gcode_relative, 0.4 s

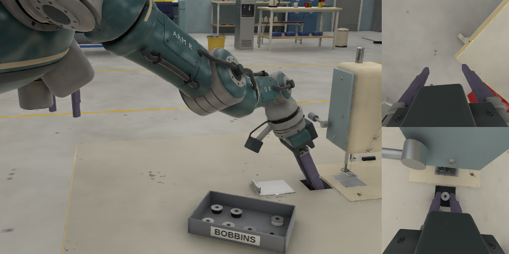R 502 -334 5, 33 -33 -88, -71 -71 0, 21. L 397 295 86, 0 0 -100, 0 -100 0, 80. Camera -304 -552 383, 80 52 -31, 55 -84 1

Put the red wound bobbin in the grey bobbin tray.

T1 G91 G1 X-2.3 Y3.3 Z7.6 A0.0 B0.0 C0.0 S15.0
